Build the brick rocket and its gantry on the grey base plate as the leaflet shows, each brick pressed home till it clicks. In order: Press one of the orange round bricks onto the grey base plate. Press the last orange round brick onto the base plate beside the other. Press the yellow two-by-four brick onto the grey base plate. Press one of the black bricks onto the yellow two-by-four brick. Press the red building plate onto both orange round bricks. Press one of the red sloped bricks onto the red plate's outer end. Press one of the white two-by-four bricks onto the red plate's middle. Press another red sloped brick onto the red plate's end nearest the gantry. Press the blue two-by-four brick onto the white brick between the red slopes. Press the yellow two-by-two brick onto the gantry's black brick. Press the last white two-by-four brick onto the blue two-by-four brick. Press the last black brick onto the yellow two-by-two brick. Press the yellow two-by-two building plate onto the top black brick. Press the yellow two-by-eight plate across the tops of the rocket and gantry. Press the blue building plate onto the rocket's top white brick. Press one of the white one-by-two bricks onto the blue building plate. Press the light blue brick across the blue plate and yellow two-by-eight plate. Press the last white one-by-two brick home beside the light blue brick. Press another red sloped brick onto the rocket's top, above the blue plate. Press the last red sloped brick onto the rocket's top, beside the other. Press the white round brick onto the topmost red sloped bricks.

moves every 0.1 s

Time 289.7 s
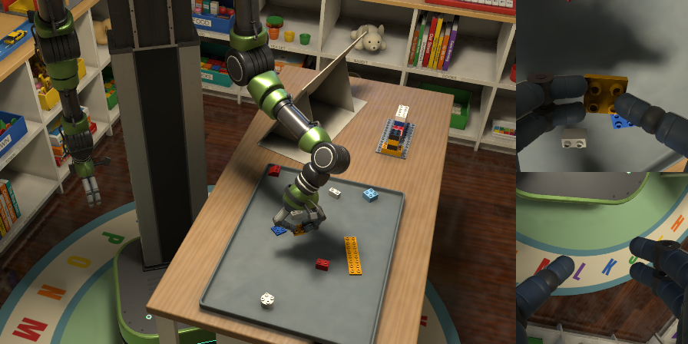C540 R371839612517592465540461417045t500468645i512530647m488530647e372696609 L533784530502600500403502475020t500518628i512481630m488481630e498703598

L548494565501511499500
L548495565501511499500
L549495565501511497500
L549494565500510495500
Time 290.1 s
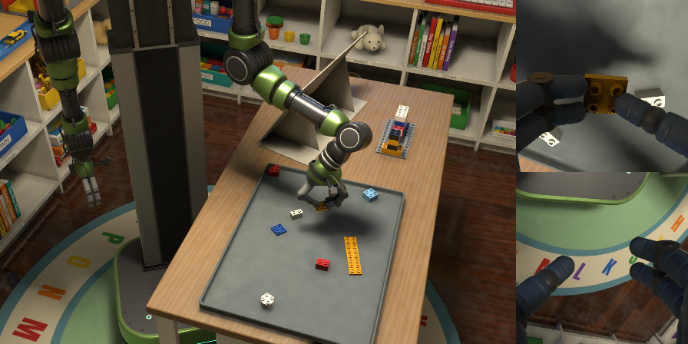C540 R371839612517592465540461417045t500468645i512530647m488530647e372696609 L549782551503600499401503487020t500518628i512481630m488481630e497704601

L548494565500509491500
L547494566500508487500
L547494566501509486500
L547494566502510486500
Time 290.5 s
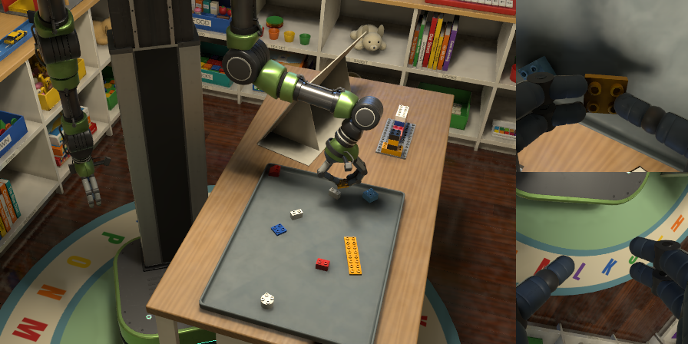C540 R371839612517592465540461417045t500468645i512530647m488530647e372696609 L565779571515599496401515496020t500518628i512481630m488481630e495704602

L548494565503512488500
L548494565504514491500
L549494565505515494500
L550494565506516497500
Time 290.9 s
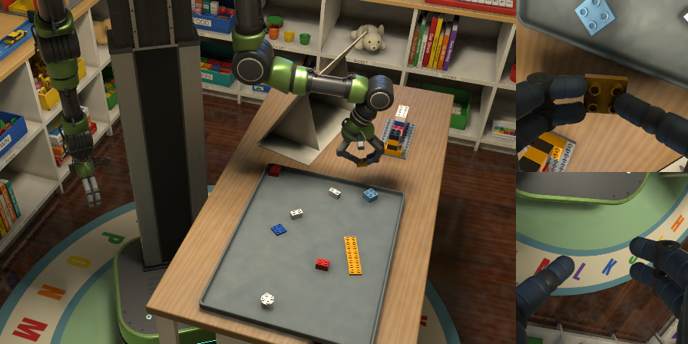C540 R371839612517592465540461417045t500468645i512530647m488530647e372696609 L581777592524597495404524512020t500518628i512481630m488481630e500703601

L550494565506516501500
L550494565505516504500
L550493565504514508500
L549493563504512512500
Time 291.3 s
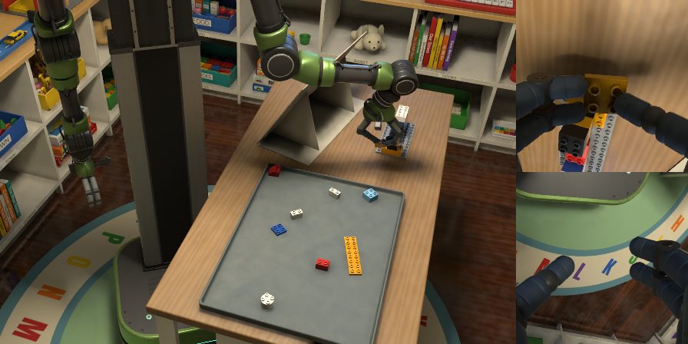C540 R371839612517592465540461417045t500468645i512530647m488530647e372696609 L598775612518598496406519529020t500518628i512481630m488481630e517701603

L544494556504508514500
L538496547503504514500
L527502534502502510500
L517508522501501507500
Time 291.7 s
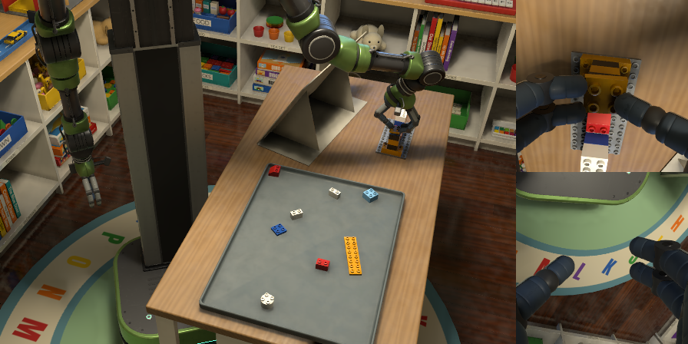C540 R371839612517592465540461417045t500468645i512530647m488530647e372696609 L609775626504600498406504534020t500518628i512481630m488481630e542691609

L508508511
hold
L501502501501500500500
hold
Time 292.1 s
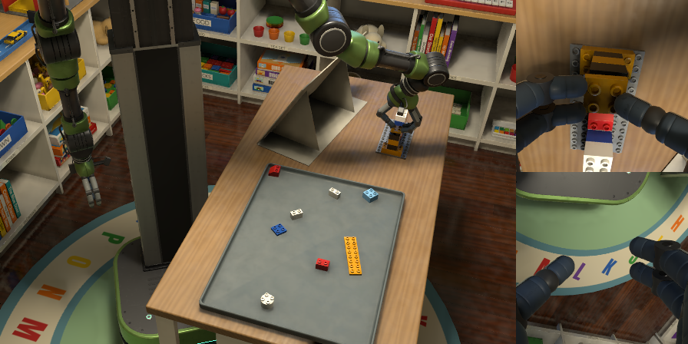C540 R371839612517592465540461417045t500468645i512530647m488530647e372696609 L611776628502600499406502534020t500518628i512481630m488481630e548687610

hold
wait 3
L499500499
hold
hold
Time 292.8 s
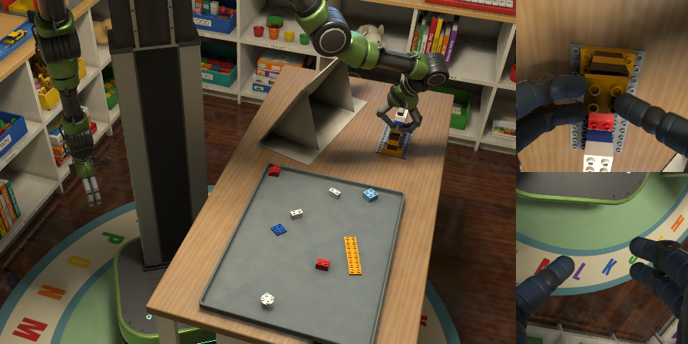C540 R371839612517592465540461417045t500468645i512530647m488530647e372696609 L611776628502600499406502534020t500518628i512481630m488481630e548687610

hold
L499503500501500503500
L499504501502499506500
L499504501
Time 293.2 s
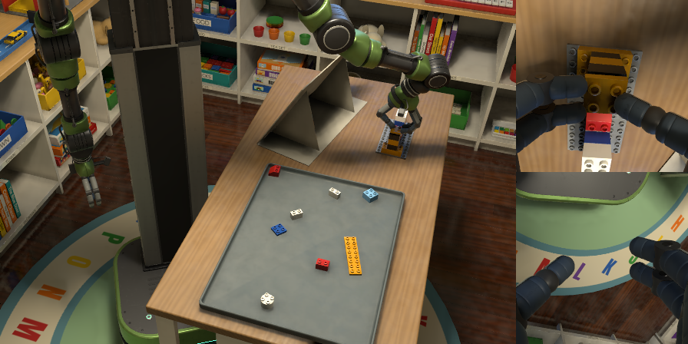C540 R371839612517592465540461417045t500468645i512530647m488530647e372696609 L611777628498600500406498534020t500518628i512481630m488481630e551685610

L499503501
L499504500
L499505500
L499508500
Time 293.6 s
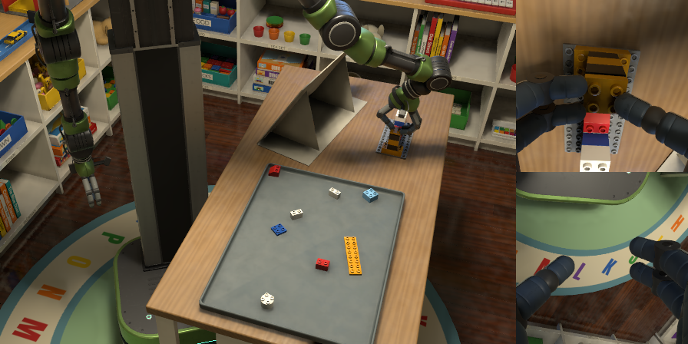C540 R371839612517592465540461417045t500468645i512530647m488530647e372696609 L610778628497600501406497533020t500518628i512481630m488481630e554682611

L500511500
L500513500
L499514500
L499512500t500498501i500503500
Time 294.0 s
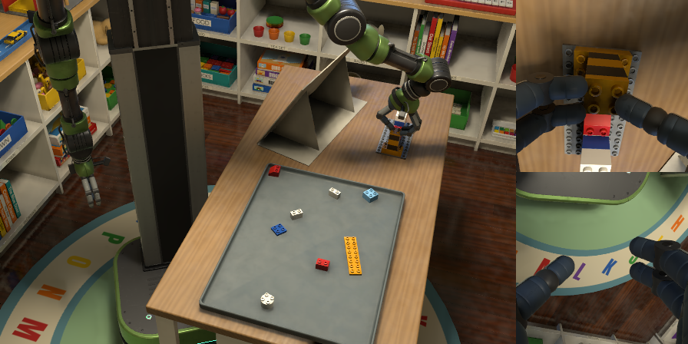C540 R370839612517592465540461417045t500468645i512530647m488530647e372696609 L611779628497600501406497533020t500518627i512481629m488481630e558679611

L499512500
hold
hold
hold
hold
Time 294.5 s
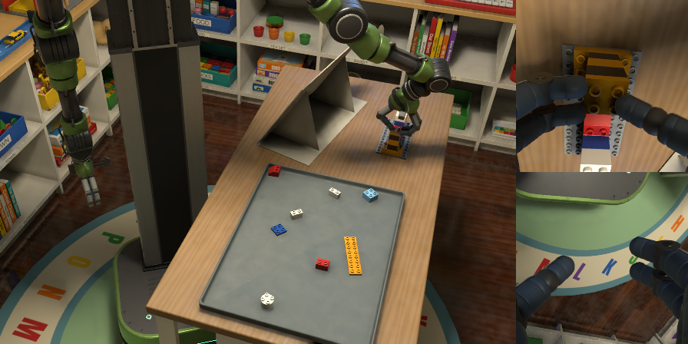C540 R370839612517592465540461417045t500468645i512530647m488530647e372696609 L611779628497600501406496533020t500518627i512481630m488481629e559678611

L499506500t500497501i500502500m500502500
L499501500t500498501
L499500500t500499500i500501500m500501500
L499500500500500500500t500501500i500499500m500499500
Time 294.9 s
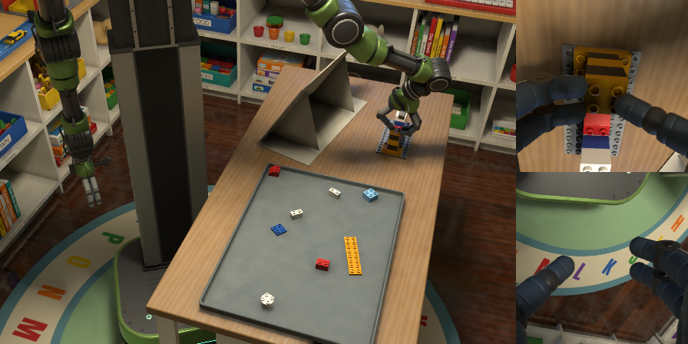C540 R371839612517592465540461417045t500468645i512530647m488530647e372696609 L611779628496600501406496533020t500518628i512481630m488481630e556681611

Lt500503500i500498500m500498500
Lt500504500i500496500m500496500
Lt500505500i500495500m500495500
Lt500505501i500495500m500495500
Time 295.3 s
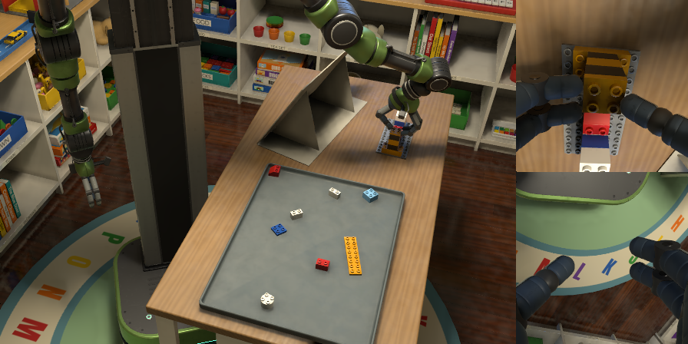C540 R371839612517592465540461417045t500468645i512530647m488530647e372696609 L610779628497600501406496533029t500523628i512477630m488477630e555681611

Lt500505501i500496500
hold
Lt500502501m500499500
L499500499t500503501i500497501m500497501
L499491498500501500500
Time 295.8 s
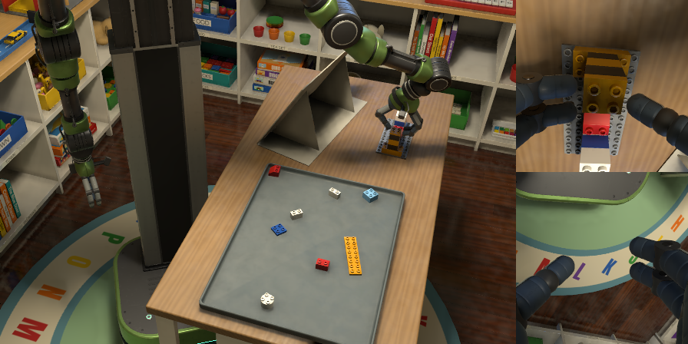C540 R371839612517592465540461417045t500468645i512530647m488530647e372696609 L610779628496600501406496533036t500527629i512474630m488474630e555682611

L498482496500503500500
L496482488500509500500i500499500m500499500
L491489478500515500500t500501500
L486497465500524500500
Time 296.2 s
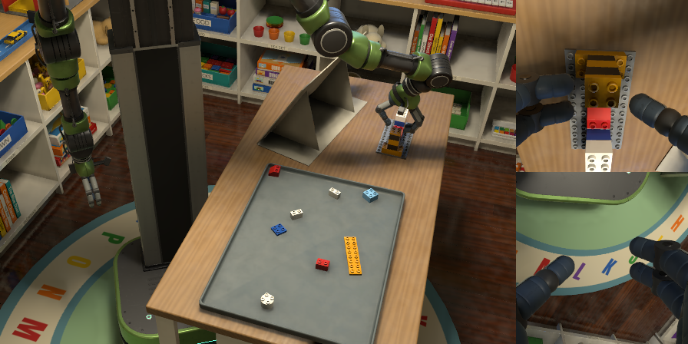C540 R371839612517592465540461417045t500468645i512530647m488530647e372696609 L609774625497600501409496541040t500529629i512472631m488472631e548687608

L482503454500532499500
L480506446500538499500
L478508443499541499500
L477508442499542500500
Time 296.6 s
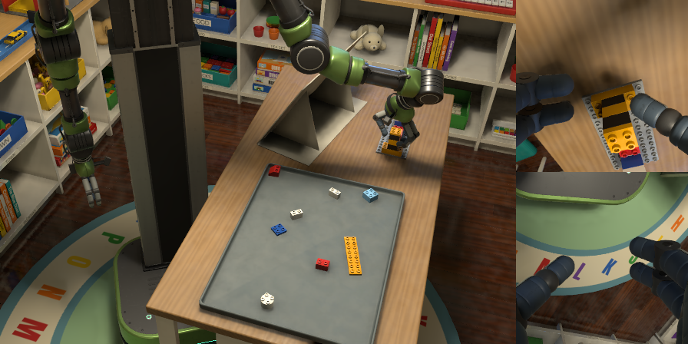C540 R371839612517592465540461417045t500468645i512530647m488530647e372696609 L603775610498600502431497572041t500530629i512472631m488472631e534695600

L477508441499542500500
L477508441499543499500
L477508441499543499500
L477508442499543499500
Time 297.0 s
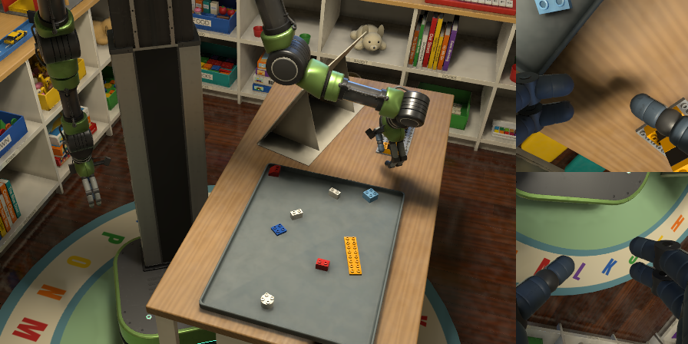C540 R371839612517592465540461417045t500468645i512530647m488530647e372696609 L596777591499600502472498596041t500530629i512472631m488472631e521700595

L477508442499542500500
L478508441499542500500
L478508441499542500500
L477509441498543500500
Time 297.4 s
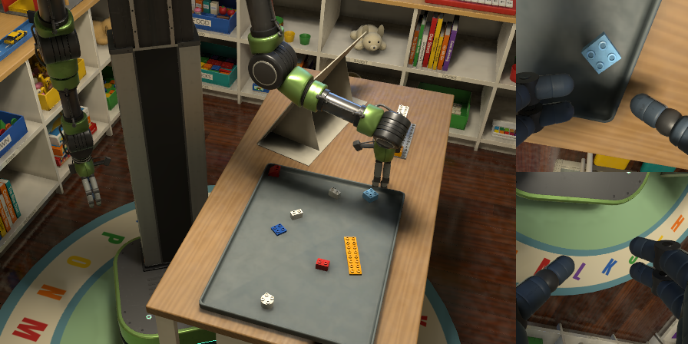C540 R371839612517592465540461417045t500468645i512530647m488530647e372696609 L588780572500600502519498598041t500530629i512472631m488472631e512702593

L478509441498543500500
L477509442498542501500
L478508441498542500500
L478508442499542501500
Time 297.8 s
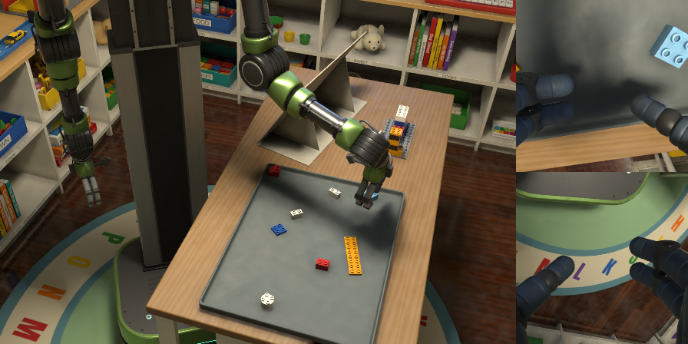C540 R371839612517592465540461417045t500468645i512530647m488530647e372696609 L580782553500600501562500578041t500530629i512472631m488472631e507702592

L478508441499543501500
L478508441499543501500
L478509442498542501500
L479508445498539501500
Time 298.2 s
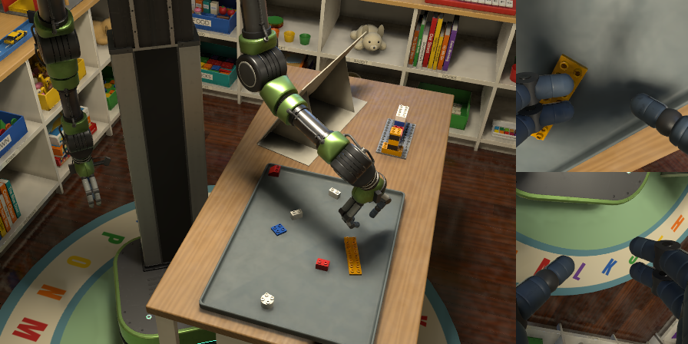C540 R371839612517592465540461417045t500468645i512530647m488530647e372696609 L573785535499600501591501541041t500530629i512472631m488472631e505702590

L481508450498536501500
L485511460499529500500
L489513470499521500500
L494512483499513500500
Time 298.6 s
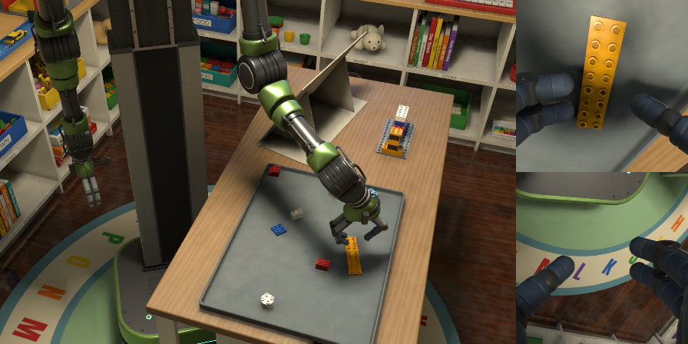C540 R371839612517592465540461417045t500468645i512530647m488530647e372696609 L567788521498600501600501507041t500530629i512472631m488472631e506702586

L497507491
hold
hold
hold
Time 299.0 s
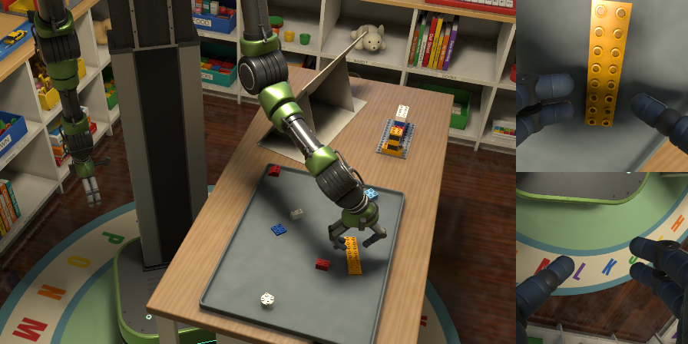C540 R371839612517592465540461417045t500468645i512530647m488530647e372696609 L566789518498600500600502501041t500530629i512472631m488472631e506701585

hold
hold
L500501501
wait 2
L501506501
L501512501
L501517501
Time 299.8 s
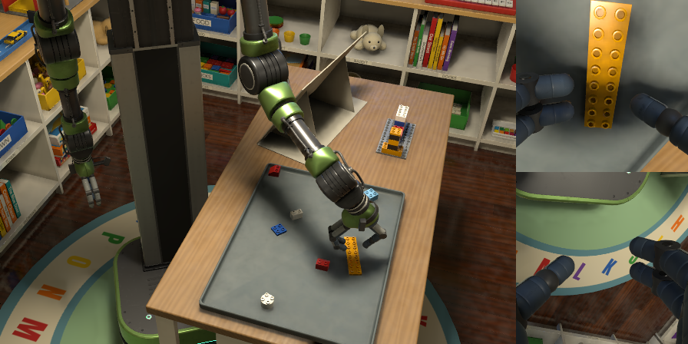C540 R371839612517592465540461417045t500468645i512530647m488530647e372696609 L567790518498600500600502501041t500530629i512472631m488472631e507701584

L500520501
L500520500
L500518500t500496500i500504500m500504500
L500514500t500495500i500505500m500505500
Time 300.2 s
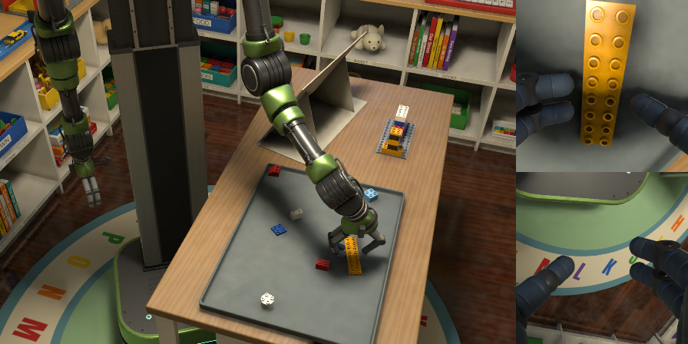C540 R371839612517592465540461417045t500468645i512530647m488530647e372696609 L567796519498600500600502501039t500529629i512472631m488472631e508700582

L500511501t500495500i500505500m500505500
L500507500t500495500i500505500m500505500
Lt500495500i500505500m500505500
Lt500495500i500505500m500505500
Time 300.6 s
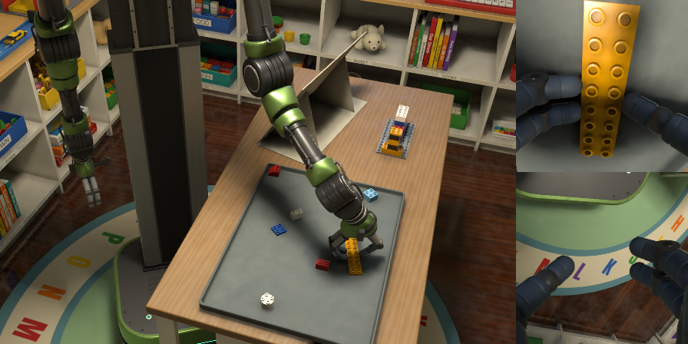C540 R371839612517592465540461417045t500468645i512530647m488530647e372696609 L567799519498600500600502501027t500523629i512478631m488479631e509700580

Lt500499500i500501500m500501500
Lt500498499i500502499m500502499
Lt500497498i500502498m500502498
Lt500496498i500503499m500503499
Li500503499m500503499
L500501501
L500500501
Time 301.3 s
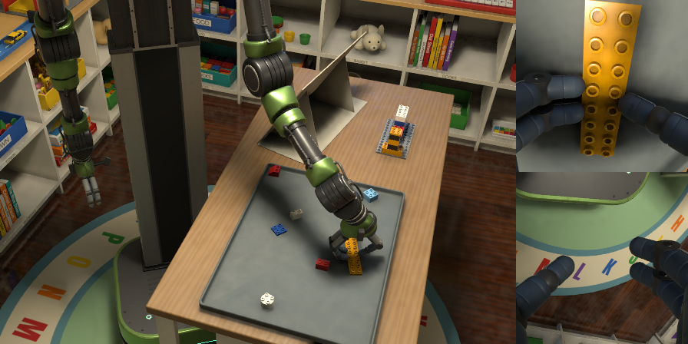C540 R371839612517592465540461417045t500468645i512530647m488530647e372696609 L567799519498600500600502501024t500521629i512480630m488480630e509700580

hold
hold
L500500500
L500500500
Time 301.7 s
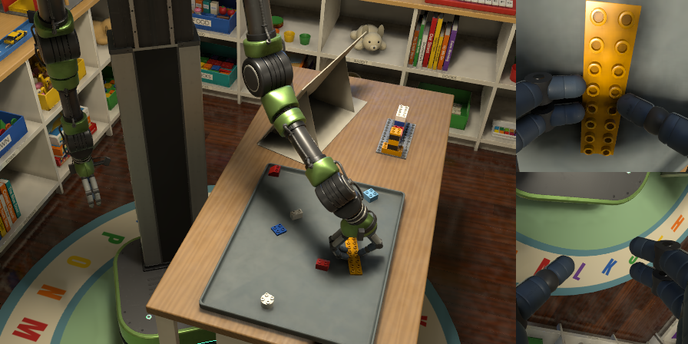C540 R371839612517592465540461417045t500468645i512530647m488530647e372696609 L567798519498600500600502501022t500519628i512480630m488480630e509700581

L500500500t500497499i500504499m500504499
L500500500t500496499
L500499500
L500499500t500495498
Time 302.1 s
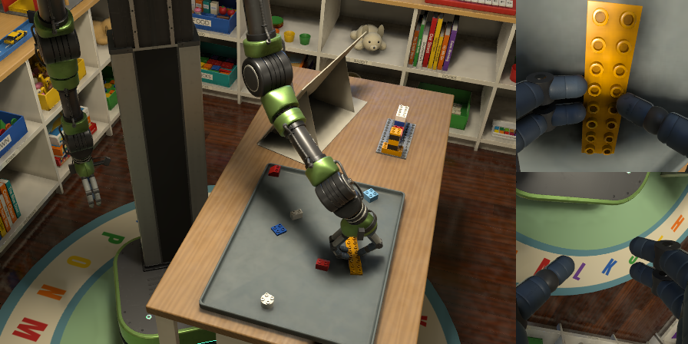C540 R371839612517592465540461417045t500468645i512530647m488530647e372696609 L567798519498600500600502501021t500519629i512481630m488481630e509700581

Li500504499m500504499
Li500504498m500504498
hold
hold
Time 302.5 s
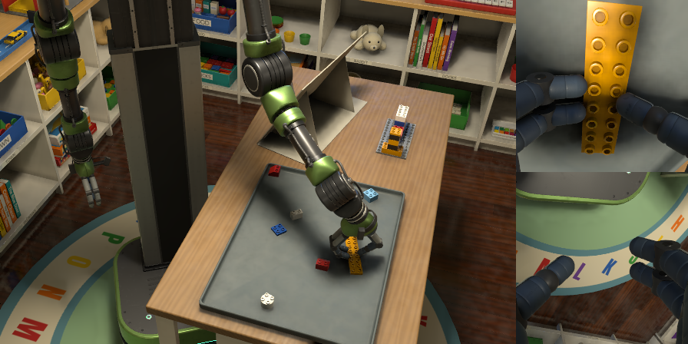C540 R371839612517592465540461417045t500468645i512530647m488530647e372696609 L567798519498600500600502501021t500519629i512481631m488481631e509700581

L500490501
L500479502500498501500
L502475505500493500500
L503477511500485500500
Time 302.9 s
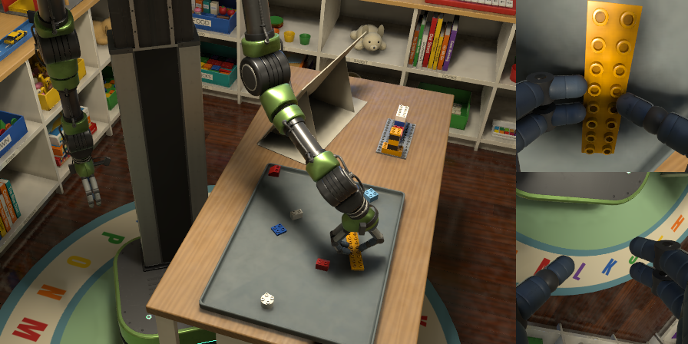C540 R371839612517592465540461417045t500468645i512530647m488530647e372696609 L567793519498600500600502503021t500519629i512481630m488481630e507701584

L506484519500474500500
L509490526500464500500
L511493531500457500500
L513494534500453500500
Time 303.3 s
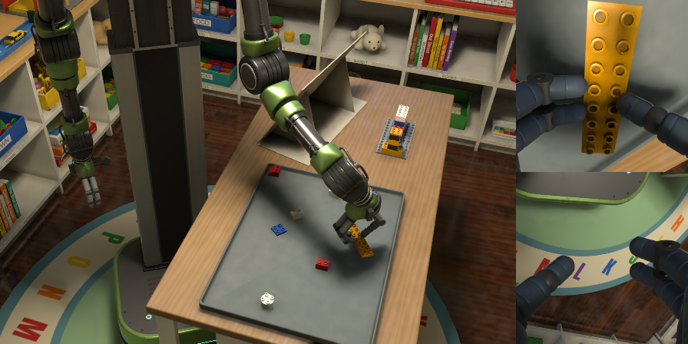C540 R371839612517592465540461417045t500468645i512530647m488530647e372696609 L570788526498600499593502537021t500519629i512481630m488481630e507701585

L513494536500451500500
L512495537501450500500
L512495536501450501500
L512495536501450501500
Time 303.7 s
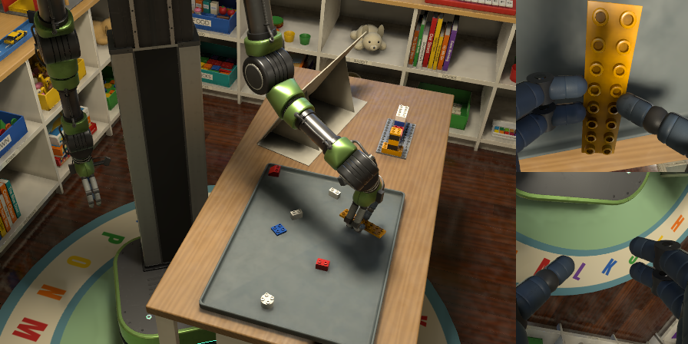C540 R371839612517592465540461417045t500468645i512530647m488530647e372696609 L574786538499600497559503580021t500519629i512481630m488481630e510701585

L513494536501451501500
L512494536501451500500
L512495536501451500500
L512495536501450500500
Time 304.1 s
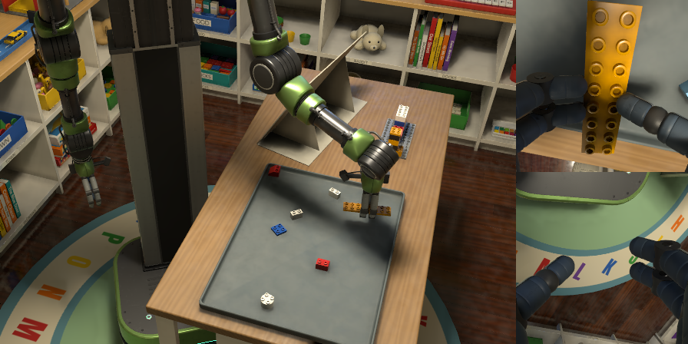C540 R371839612517592465540461417045t500468645i512530647m488530647e372696609 L578784549500600497508503600021t500519629i512481630m488481630e515700585

L513494537500450500500
L512494537499450500500
L512494537497451498500
L512494537495452495500
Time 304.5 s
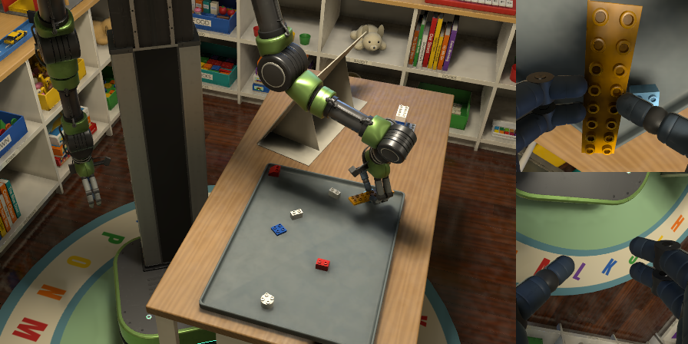C540 R371839612517592465540461417045t500468645i512530647m488530647e372696609 L583782560503600496454504589021t500519629i512481630m488481630e519699588

L511495537493452492500
L510495537493452491500
L510495535494452492500
L510495534495451494500
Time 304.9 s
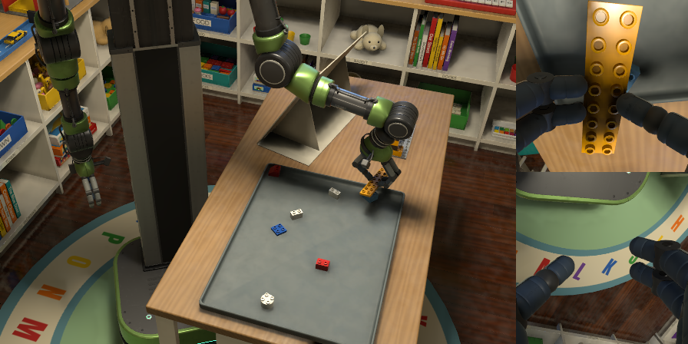C540 R371839612517592465540461417045t500468645i512530647m488530647e372696609 L587780572514599493416516552021t500519629i512481630m488481630e516701595

L511495533496451497500
L511495532497451500500
L511495532497451502500
L512495533497451504500
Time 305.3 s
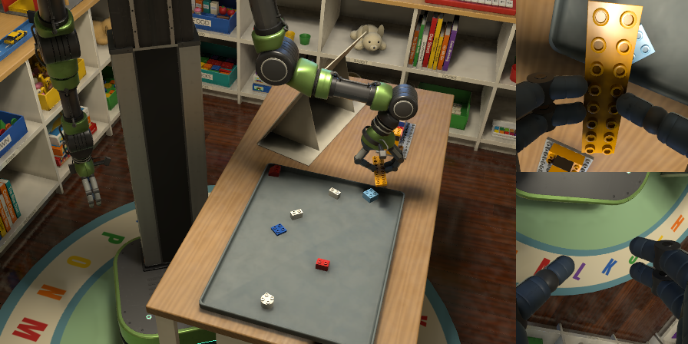C540 R371839612517592465540461417045t500468645i512530647m488530647e372696609 L591778583519598499402519499021t500519629i512481630m488481630e516701598

L512495535497451508500
L513494536496451511500
L514494537496452511500
L514494537496452510500
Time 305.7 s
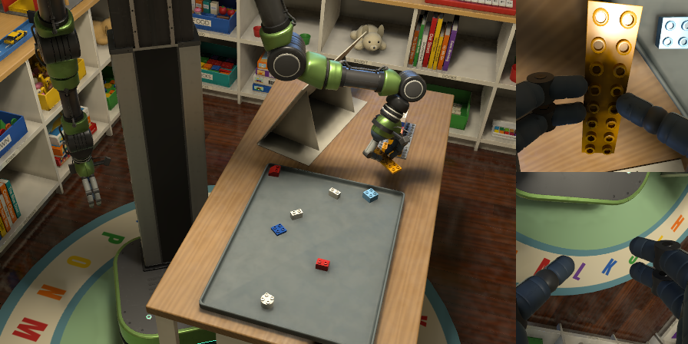C540 R371839612517592465540461417045t500468645i512530647m488530647e372696609 L596776594508600503415508447021t500519629i512481630m488481630e523699602

L513494537497451506500
L512494537498451503500
L511494536499450501500
L511494536499450500500
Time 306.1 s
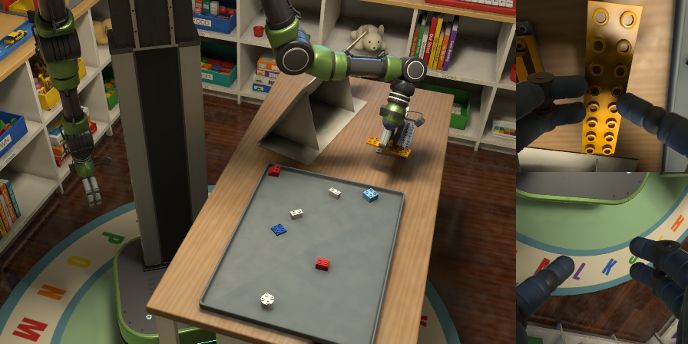C540 R371839612517592465540461417045t500468645i512530647m488530647e372696609 L601774606501600502455503411021t500519629i512481630m488481630e525699607

L511494536500450500500
L512495536500451500500t500494497i500503499m500504499
L512496536500451500500
L512497535500450499500
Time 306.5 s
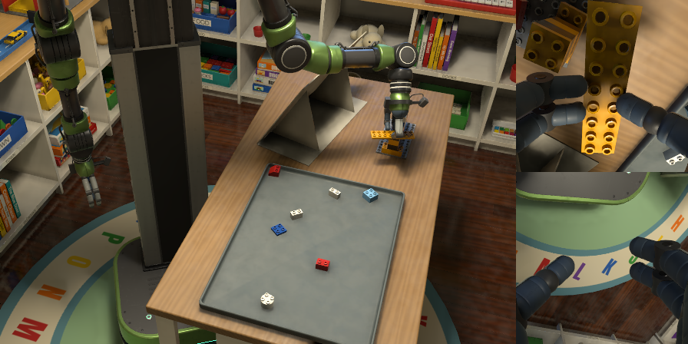C540 R371839612517592465540461417045t500468645i512530647m488530647e372696609 L605772617499600502509502400021t500519628i512481631m488481631e523699610

L512498535500450499500
L512498535500450499500t500496498i500505498
L512499535500451499500
L512499535501451499500
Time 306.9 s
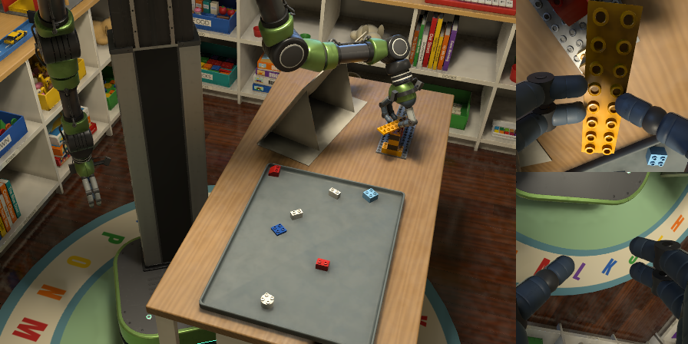C540 R371839612517592465540461417045t500468645i512530647m488530647e372696609 L609772629498600501561502421020t500518628i512481631m488481631e521700612

L511499532501455499500
L509501528501460499500
L507506521500470499500
L505512515500479500500
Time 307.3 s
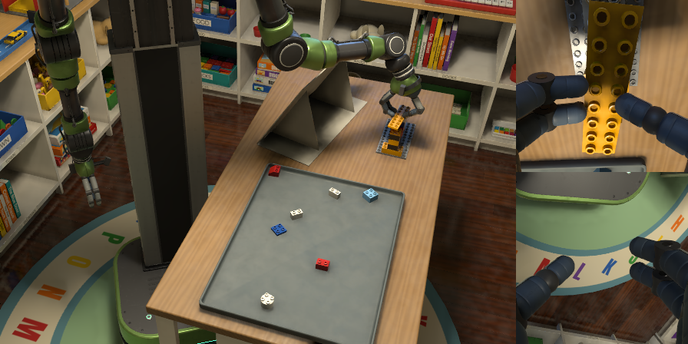C540 R371839612517592465540461417045t500468645i512530647m488530647e372696609 L613772638498600500590502456019t500518628i512482631m488482631e520699613

L503511508
L501507503501495500500
L500503501
hold
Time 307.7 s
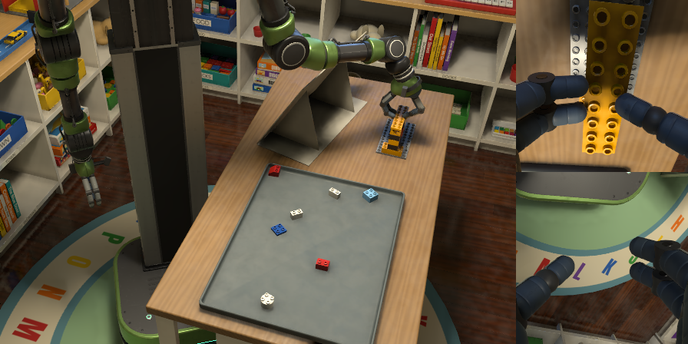C540 R371839612517592465540461417045t500468645i512530647m488530647e372696609 L614775640498600500594502465019t500518628i512482631m488482631e521699613

hold
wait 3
L499500498
hold
hold
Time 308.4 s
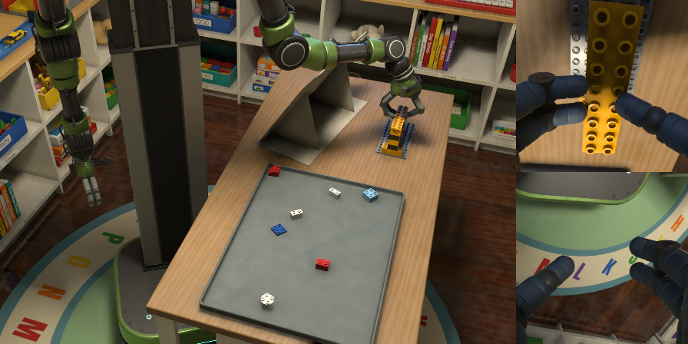C540 R371839612517592465540461417045t500468645i512530647m488530647e372696609 L614774640498600501594502465019t500518628i512482631m488482631e521699613

L499501499500499500500
hold
hold
L499501499500500497500
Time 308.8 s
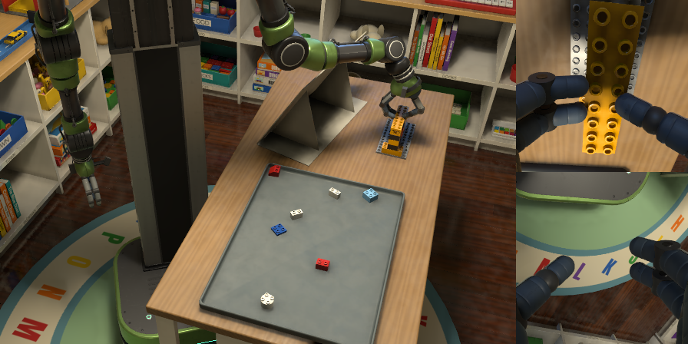C540 R371839612517592465540461417045t500468645i512530647m488530647e372696609 L614775640498600501594502466019t500518628i512482631m488482631e521699613

L499501498500500495500
L499502497500500495500
L499503498
L499504499
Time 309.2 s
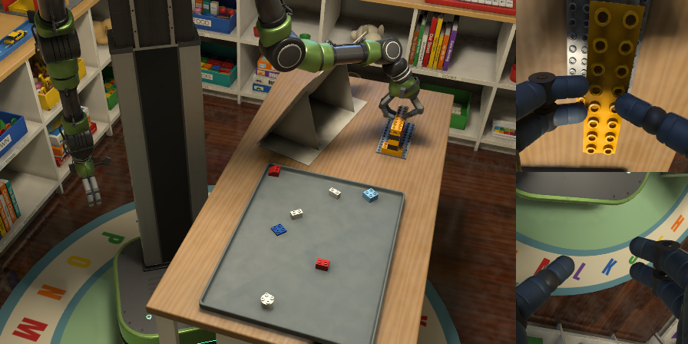C540 R371839612517592465540461417045t500468645i512530647m488530647e372696609 L613775640502600500594498466016t500517627i512483630m488483630e519700612

L500505499t500496499i500503499m500504499
L500505499i500502500m500503499
L500505498t500498500m500502500
L500505499
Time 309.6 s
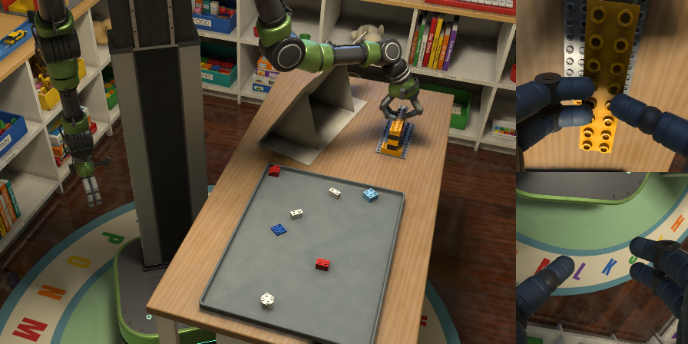C540 R371839612517592465540461417045t500468645i512530647m488530647e372696609 L614776640503600500594498466011t500514627i512486629m488487628e519700612

L499505500i500501500
Lt500497499i500502500m500502500
L497505500
L498506500m500501501
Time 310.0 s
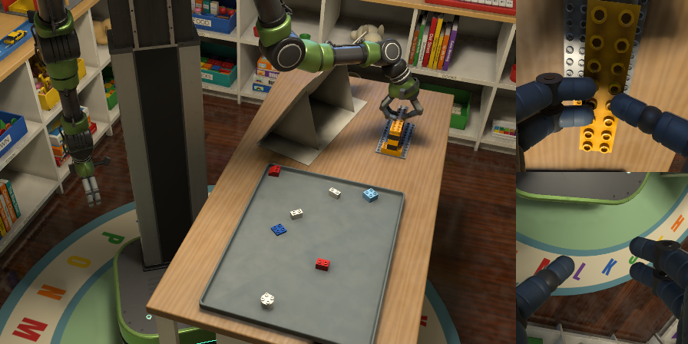C540 R371839612517592465540461417045t500468645i512530647m488530647e372696609 L614776640503600500594497466010t500515628i512487628m488488628e519700612

L498508499m500501501
L499513499
L499517499
L498520499
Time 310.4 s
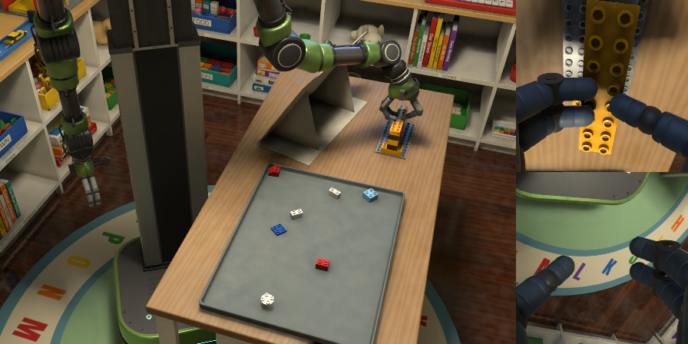C540 R370839612517592465540461417045t500468645i512530647m488530647e372696609 L614777640503600500594497466009t500514627i512488627m488488627e519700613

L498523499
L498523499
hold
hold
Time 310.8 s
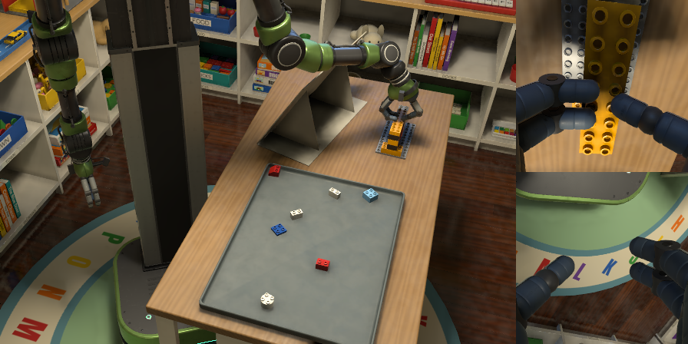C540 R370839612517592465540461417045t500468645i512530647m488530647e372696609 L614777640504600501594496466009t500515627i512489625m488489625e520699613

hold
hold
L498512499t500492497i500502503m500503503
L498504499t500489495i500504502m500505502
L498502499t500494497i500499503m500500503
